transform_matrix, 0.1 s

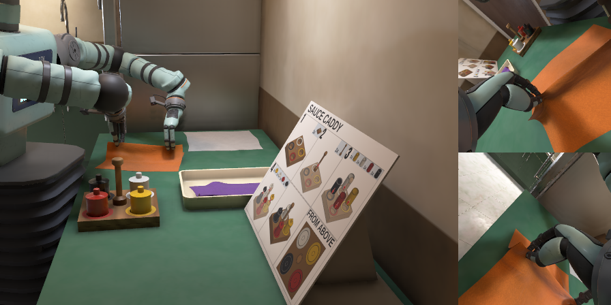R 208 296 50, 0 1 -100, -6 100 1, 0, tips 14 36 103, 18 47 105, 4 45 104. L 374 302 46, 0 -1 -100, -14 99 -1, 0, tips 15 -41 102, 18 -53 104, 3 -43 105. Base. Camera 733 -1150 483, -11 95 -29, 99 12 1
right matrix: -0.998 -0.061 -0.001 0.208 -0.061 0.998 0.008 0.296 0.000 0.008 -1.000 0.050; gripper: 0.000; thumb: 0.014 0.036 0.103; index: 0.018 0.047 0.105; middle: 0.004 0.045 0.104
left matrix: -0.990 -0.139 0.004 0.374 -0.139 0.990 -0.012 0.302 -0.003 -0.013 -1.000 0.046; gripper: 0.000; thumb: 0.015 -0.041 0.102; index: 0.018 -0.053 0.104; middle: 0.003 -0.043 0.105
base: 0.000 0.000 0.000

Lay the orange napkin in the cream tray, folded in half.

right matrix: -0.998 -0.061 -0.001 0.207 -0.061 0.998 0.009 0.297 0.000 0.009 -1.000 0.050; thumb: 0.014 0.046 0.098; index: 0.017 0.038 0.102; middle: 0.004 0.042 0.102
left matrix: -0.990 -0.139 0.004 0.375 -0.139 0.990 -0.012 0.302 -0.003 -0.013 -1.000 0.047; thumb: 0.015 -0.050 0.098; index: 0.017 -0.047 0.103; middle: 0.003 -0.038 0.102
